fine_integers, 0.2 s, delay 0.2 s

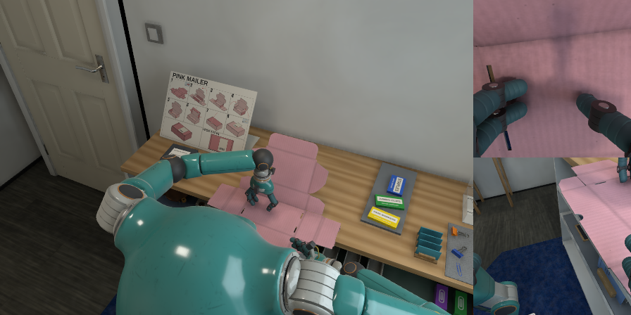R 268 -107 871, 17 90 -41, 97 -22 -8, 126, tips 0 -75 145, 12 73 147, -12 74 147. L 476 48 840, 7 1 -100, -18 -98 -2, 44, tips 0 31 145, 12 -30 147, -12 -31 146. Base. Camera -424 -283 1890, 68 33 -65, 42 -91 -1
26844,-10692,87111,-17178,-13056,-10355,12610,0,-7512,14548,1151,7344,14683,-1151,7386,14699,47563,4837,83988,-31109,2907,-1104,4444,0,3097,14500,1152,-3036,14657,-1152,-3077,14649,0,0,0

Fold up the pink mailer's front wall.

24143,-6079,84127,-17306,-12763,-11362,12610,0,-7487,14560,1152,7295,14692,-1152,7372,14698,47570,4950,82798,-31085,2852,-1065,4354,0,2988,14496,1151,-2874,14606,-1152,-3021,14699,-4,10,0
